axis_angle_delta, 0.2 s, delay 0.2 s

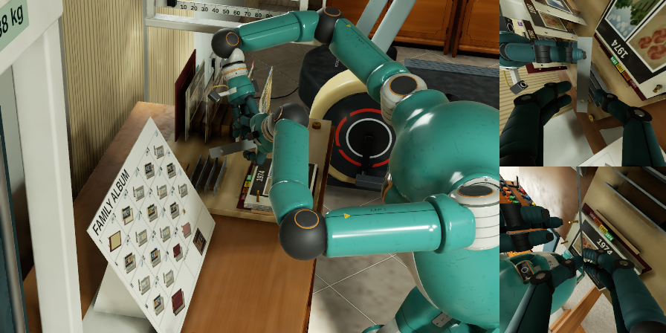R 426 -270 143, -26 59 -76, 30 -70 -65, 0, tips 0 -7 145, 12 7 146, -12 7 146. L 458 -207 162, 30 -71 -64, -25 59 -77, 33, tips 0 25 145, 12 -25 146, -12 -25 147. Base. Camera 691 1389 1104, -13 -84 -53, -99 12 5

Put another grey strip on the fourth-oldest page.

right position: 0.0 0.0 0.0; gripper: 0.0; thumb: 0.0 2.1 -1.2; index: 0.0 -1.6 -0.8; middle: 0.0 -1.8 -0.9
left position: 0.7 -1.8 -1.8; rotation: 0.78 0.54 -0.31 1.4; gripper: 3.4; thumb: 0.0 0.0 0.0; index: 0.0 -0.1 0.0; middle: 0.0 -0.1 0.0
